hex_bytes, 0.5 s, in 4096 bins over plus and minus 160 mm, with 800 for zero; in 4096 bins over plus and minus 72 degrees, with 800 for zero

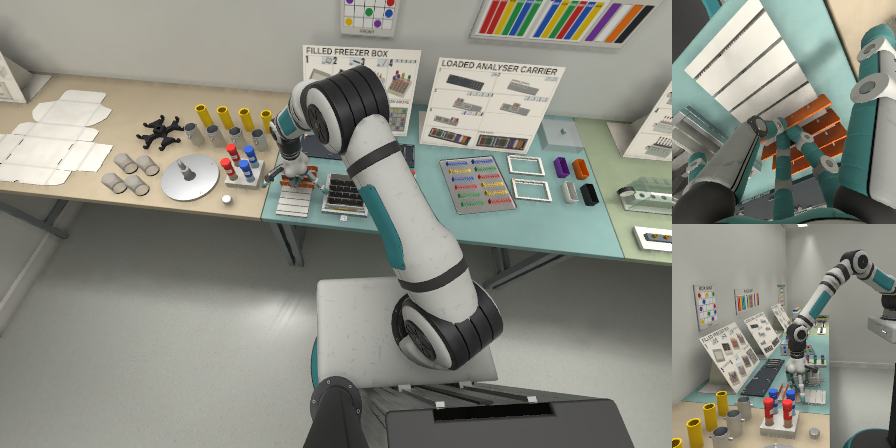R -139 814 580, 0 100 0, 11 0 99, 2, tips 0 -8 147, 108 -35 133, 7 7 148, -6 7 148, -110 -36 132. Base. Camera 855, 0 89 45, 100 0 0

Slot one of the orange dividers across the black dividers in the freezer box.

6277DD54C7EF809531FFF8008008007BE81C83780080080080080080084781C83A800800800
